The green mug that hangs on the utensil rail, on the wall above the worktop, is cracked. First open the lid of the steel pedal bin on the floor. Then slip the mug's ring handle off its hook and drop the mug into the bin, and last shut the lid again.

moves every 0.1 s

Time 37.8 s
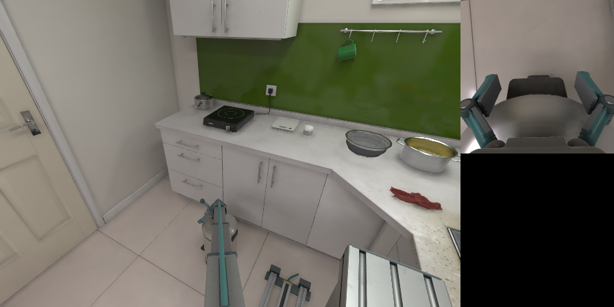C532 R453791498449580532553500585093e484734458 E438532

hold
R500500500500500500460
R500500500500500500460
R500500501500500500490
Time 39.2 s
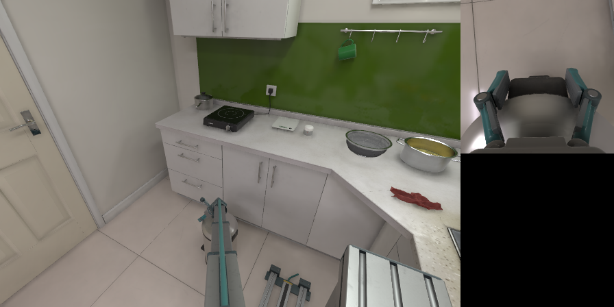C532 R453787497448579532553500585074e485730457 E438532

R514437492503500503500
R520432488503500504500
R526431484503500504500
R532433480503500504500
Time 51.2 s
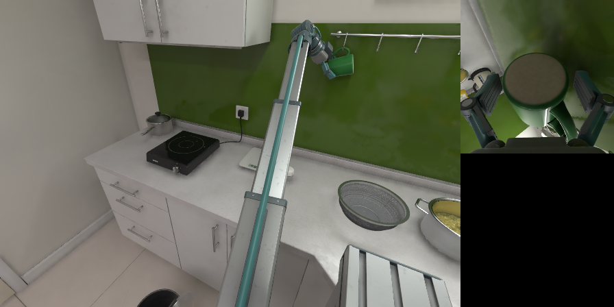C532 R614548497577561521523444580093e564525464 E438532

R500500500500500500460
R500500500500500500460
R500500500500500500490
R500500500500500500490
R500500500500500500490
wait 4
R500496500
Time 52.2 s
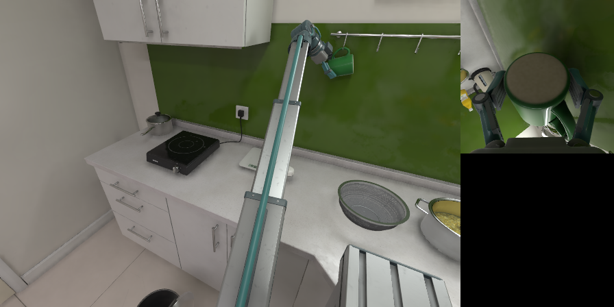C532 R614548497577561521523444580076e564526464 E438532

R500492500
R500488500
R499485499
R499487499
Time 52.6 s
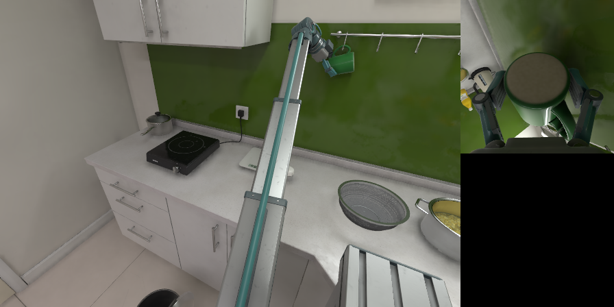C532 R614546497576561521523444580076e564523464 E438532

R498488498
R498492497
R497494495
R495497491
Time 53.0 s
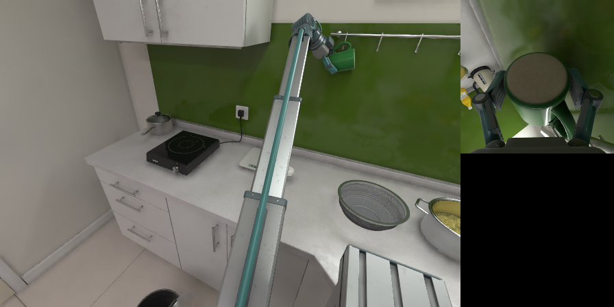C532 R614543496576561521523444580076e563520464 E438532

R493498486
R489498480
R486498474
R484498469
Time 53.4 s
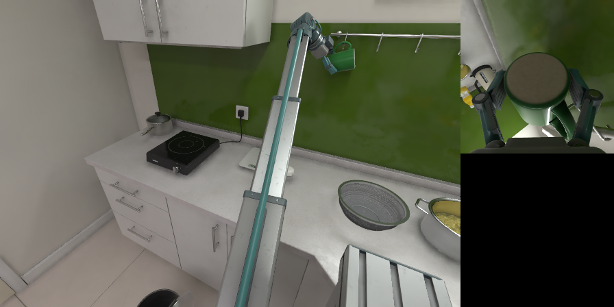C532 R612543492576561521523444580076e561520459 E438532

R482498467
R484498470
R487499475
R491499484
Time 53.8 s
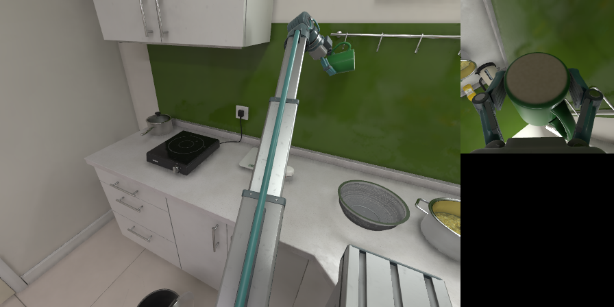C532 R606542481576561521523444580076e556521449 E438532

hold
R498499497
hold
hold
B500502500
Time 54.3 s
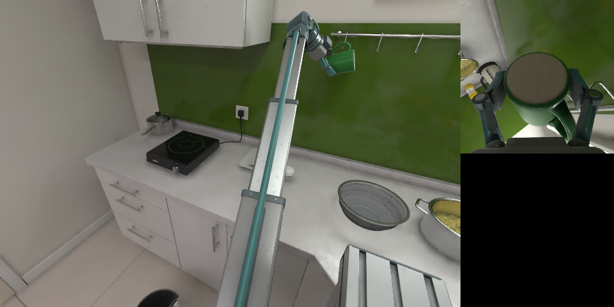C532 R605542479576561521523444580076e555521447 E438532

B500509500
B500518500
B500528500
B500537500
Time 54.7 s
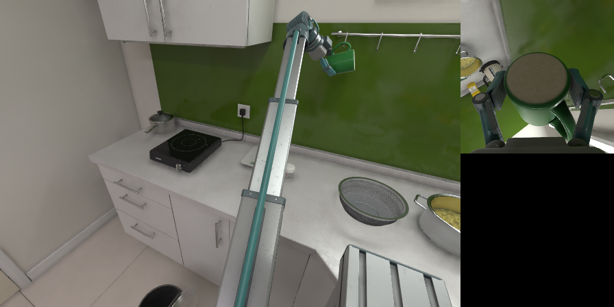C532 R605542479576561521523444580076e556521449 E438532

B500546499
B500553499
B500560499
B500565500
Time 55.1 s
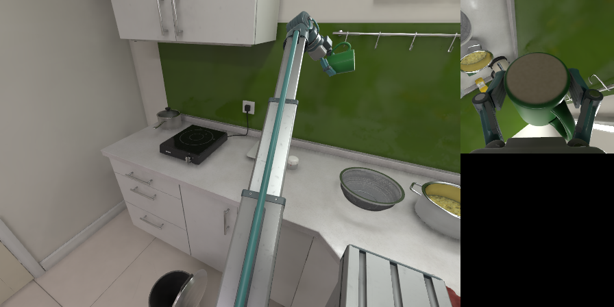C532 R605543479576561521523444580076e556521450 E438532

B500569500
B499572500
B499574499
B500574499
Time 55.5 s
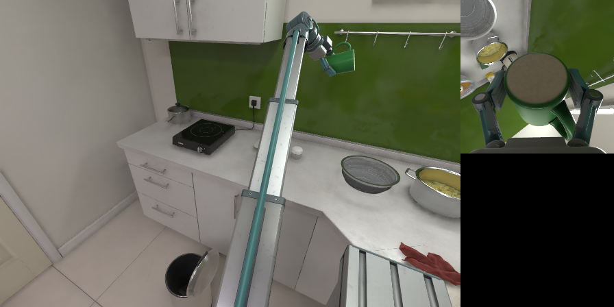C532 R605542479576561521523444580076e556521451 E438532

B500573499
B499570500
B499567500
B500562500
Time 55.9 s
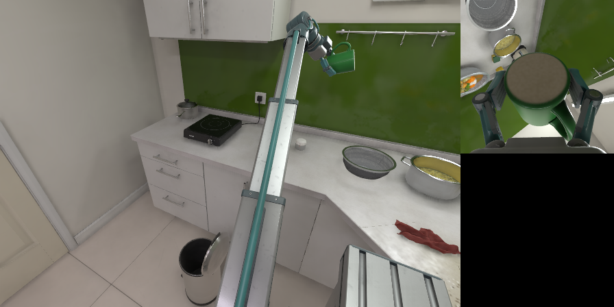C532 R605542479576561521523444580076e556521450 E438532

B500556499
B499548499
B499540500
B500531500
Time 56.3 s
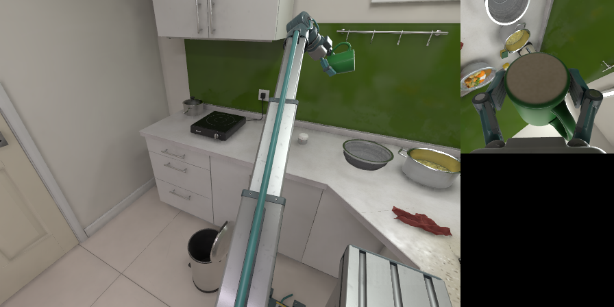C532 R605542479576561521523444580076e556521449 E438532

B500522500
B500513500
hold
hold
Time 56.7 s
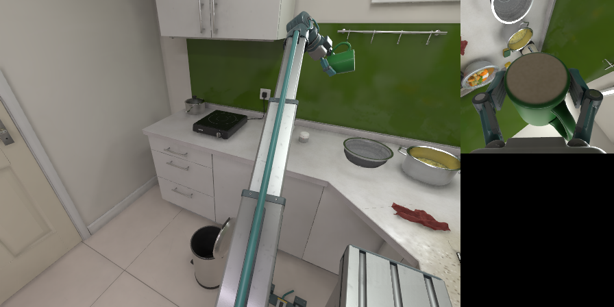C532 R605542479576561521523444580076e555521447 E438532

hold
hold
hold
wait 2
R494506499499500500500
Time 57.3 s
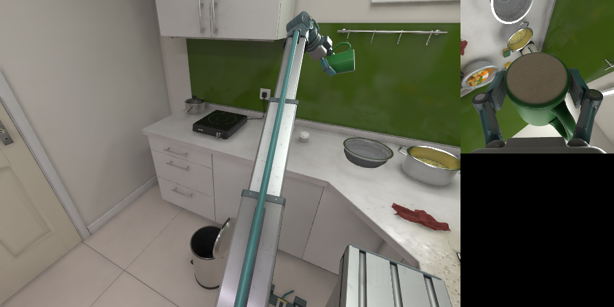C532 R605542479576561521523444580076e555521447 E438532

R487515499498500501500
R476529499496500502500
R467540499494499502500
R459549499492499503500
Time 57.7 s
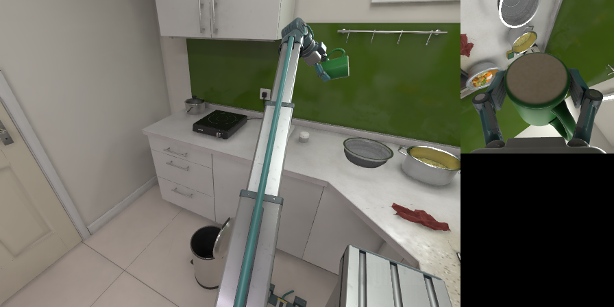C532 R599549479575563519524447582076e550526448 E438532

R455555498491499503500
R453558499491499503500
R452558498491499503500
R452559499491498504500
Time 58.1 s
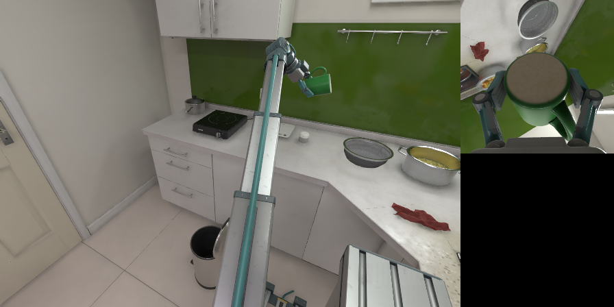C532 R585567479573567513524456587076e538541449 E438532

R452558498490498504500
R451559498490498504500
R451558498490498503500
R451558498491498503500
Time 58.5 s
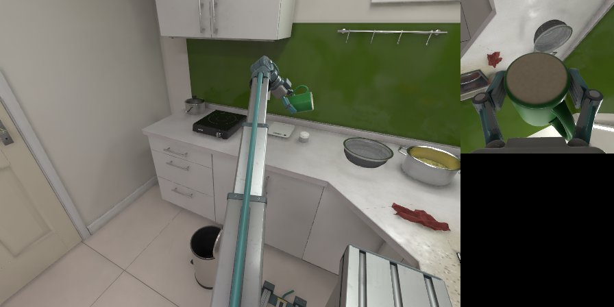C532 R572584478571570508524465591076e526556451 E438532

R452558498491498503500
R452558497491498504500
R452559497490498504500
R452558497490498503500
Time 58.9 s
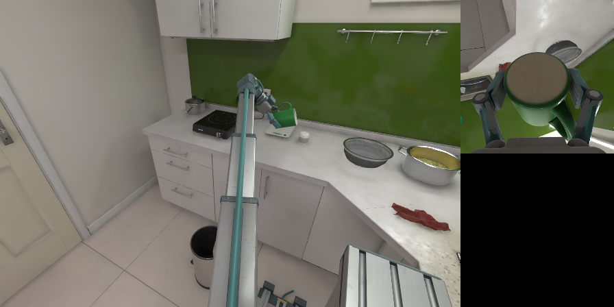C532 R555605477568574502523477595076e514571453 E438532

R452559497490497503500
R452558497490497503500
R452559496490497503500
R452559495490497503500
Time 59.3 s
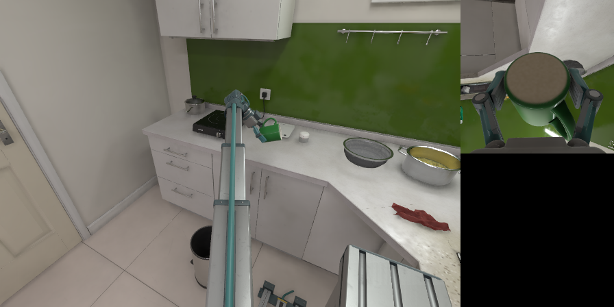C532 R541621476566575496521487597076e502587455 E438532

R452559495491497503500
R453559495491497504500
R453559495491497504500
R455560495490496504500
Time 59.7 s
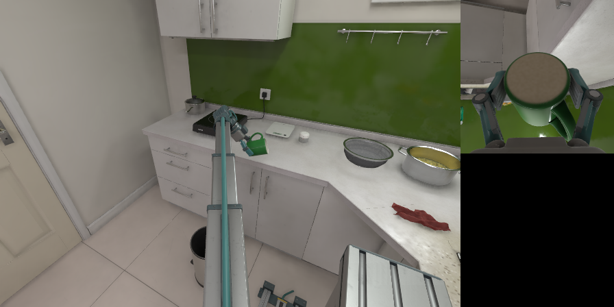C532 R525643475563577490517499598076e490603456 E438532

R454560494490496504500
R455561493490496504500
R455560492491497505500
R457561492491497505500
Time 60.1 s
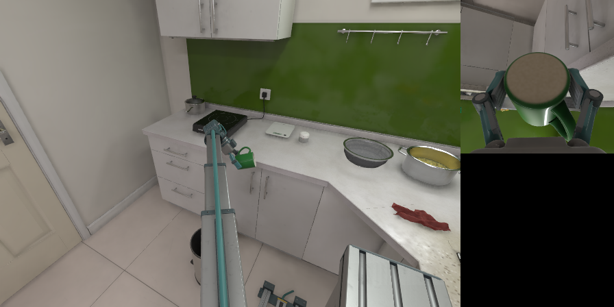C532 R510662473560578484513510599076e479620457 E438532

R457562492491496505500
R458562491491496505500
R458562490492496506500
R459563489492497507500
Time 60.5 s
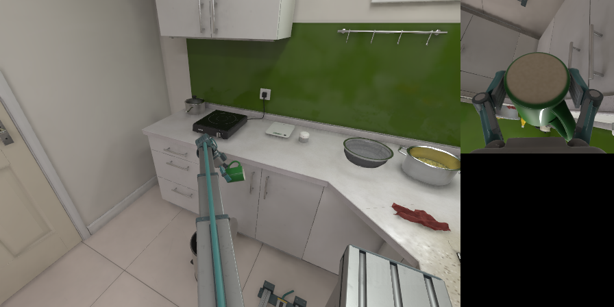C532 R497682470557580479508521598076e469637457 E438532

R461564489492497507500
R462564489492497507500
R463565488492497508500
R465565487493497508500
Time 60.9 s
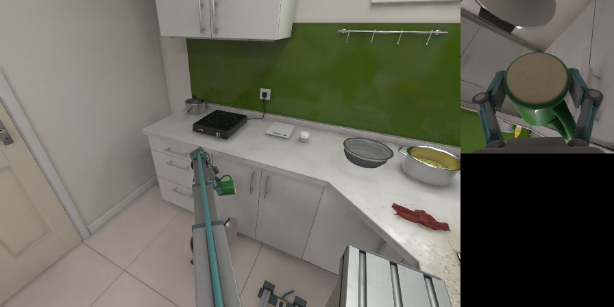C532 R485703466551582473503530595076e461654457 E438532

R466566487493497509500
R468566486494498510500
R469567486494498511500
R470568485494499511500
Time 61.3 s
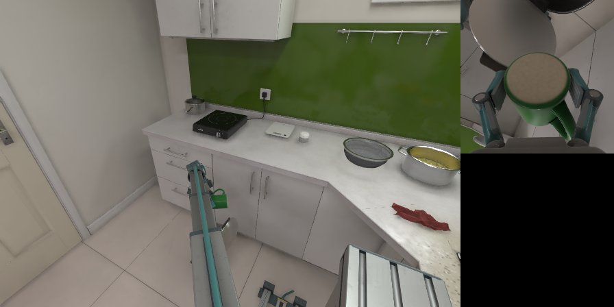C532 R474724462543584468497537593076e455671456 E438532

R472569485494499511500
R475569485494500512500
R477570485495501513500
R479571485495501513500
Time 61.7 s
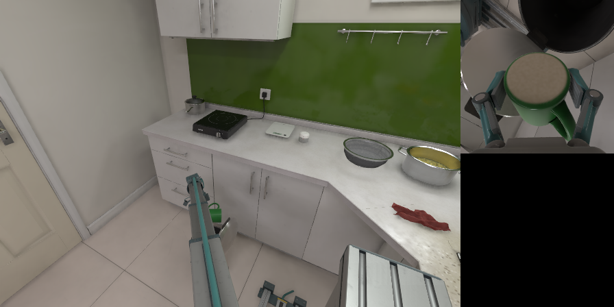C532 R467744458534587463492542591076e453690455 E438532

R481571485496502513500
R483572486497503514500
R485572486497504514500
R488572486498505515500
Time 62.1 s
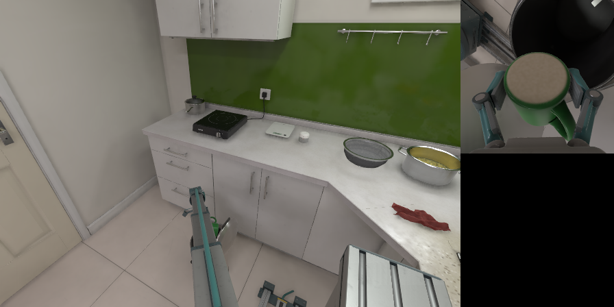C532 R460770452518589458487544589076e455710454 E438532

R489572487498505514500
R492569489499505514500
R494564491500505512500
R496552493500505510500
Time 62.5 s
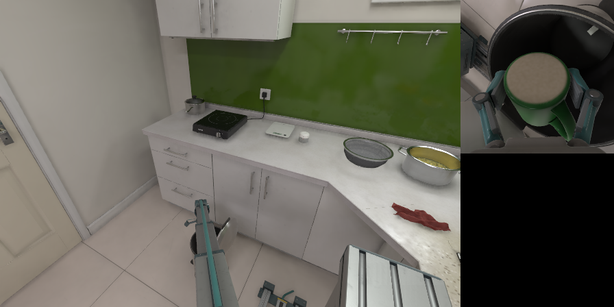C532 R457792449502590456485544589076e461730452 E438532

R498539495501504507500
R498522497
R500511499500501502500
R500502500
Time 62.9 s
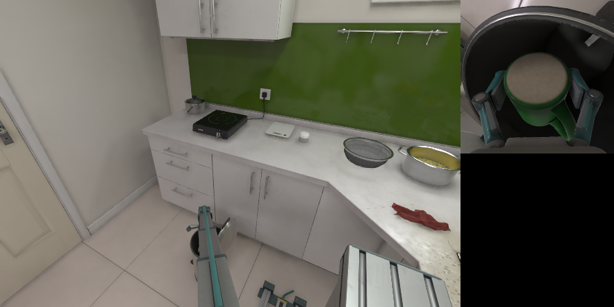C532 R457803447495590456485542589076e464739451 E438532

hold
hold
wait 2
R500500500501500500520
hold
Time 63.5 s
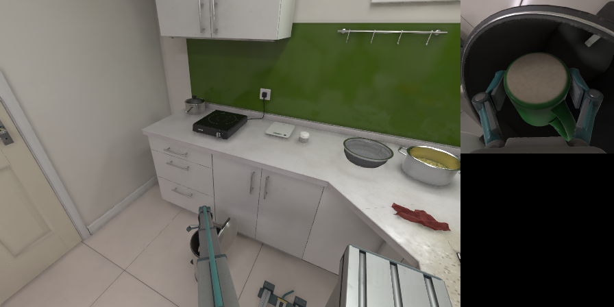C532 R457803447494590456485542589076e464739451 E438532

hold
hold
hold
hold
